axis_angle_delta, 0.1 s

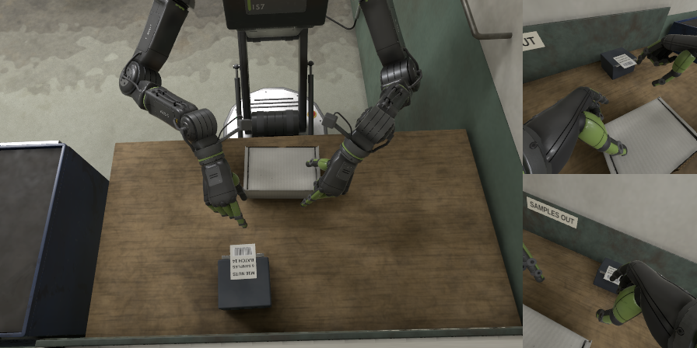R 627 -99 958, 29 36 -89, 95 3 32, 42, tips 15 10 125, 15 89 125, 6 44 74, -10 40 66, -21 39 59. L 562 61 941, -19 -53 -83, -98 19 10, 62, tips 15 6 124, 15 -100 126, 7 -43 75, -10 -40 66, -22 -39 60. Base. Camera 888 -31 1774, -39 -3 -92, 2 100 -4

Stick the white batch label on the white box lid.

right position: 3.2 -1.9 -0.1; rotation: -0.03 -1.00 0.04 13.4; gripper: 2.6; thumb: 0.0 1.1 0.0; index: 0.0 -1.2 0.0; middle: 0.0 0.0 -0.1; ring: 0.0 0.0 0.0; little: 0.0 0.0 0.0
left position: 2.6 0.8 -0.5; rotation: -0.41 0.91 -0.07 7.2; gripper: 6.2; thumb: 0.0 0.0 0.0; index: 0.0 0.0 0.0; middle: 0.0 0.0 0.0; ring: 0.0 0.1 -0.1; little: 0.0 0.0 0.0
